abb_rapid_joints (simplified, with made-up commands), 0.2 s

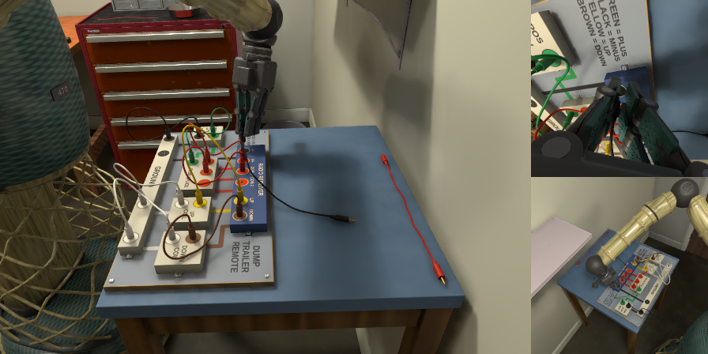R joints 116 13 63 105 114 84 7, 616 54 83, -9 -32 -94, 96 -28 0, 10. Torso joints 512. Camera 850 -690 493, -21 79 -58, 97 23 -3
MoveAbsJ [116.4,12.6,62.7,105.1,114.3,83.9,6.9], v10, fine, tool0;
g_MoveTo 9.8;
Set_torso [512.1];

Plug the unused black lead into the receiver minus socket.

MoveAbsJ [116.2,12.5,62.5,105.1,114.1,83.7,7.0], v20, fine, tool0;
g_MoveTo 0.1;
